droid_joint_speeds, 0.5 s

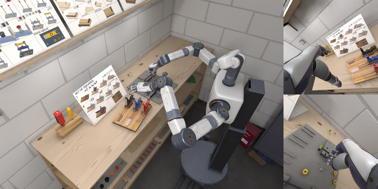R joints 94 47 -95 96 57 -71 69, 648 -242 115, 1 0 -100, 97 -23 1, 0, tips 15 39 124, 17 55 125, 7 45 63, -10 43 56, -22 42 51. L joints 114 63 -80 111 73 -81 48, 559 279 362, 26 0 -97, -97 0 -26, 96, tips 15 12 123, 21 -106 124, 4 -106 125, -13 -107 122, -28 -104 102. Torso joints 666. Base. Camera 216 1123 1253, 26 -67 -70, -93 -36 -1

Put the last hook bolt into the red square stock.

[0.04, -0.47, 0.02, 0.07, -0.05, -0.26, 0.38, 1.00, 0.000, 0.000, 0.000, 0.000, 0.000, 0.000, 0.000, 0.000, 0.000, 0.000, 0.000, 0.000, 0.000, 0.000, 0.000, 0.00, 0.00, 0.00, 0.00, 0.00, 0.00, 0.00, 0.00, 0.000, 0.000, 0.000, 0.000, 0.000, 0.000, 0.000, 0.000, 0.000, 0.000, 0.000, 0.000, 0.000, 0.000, 0.000, 0.000, 0.000, 0.000, 0.000]
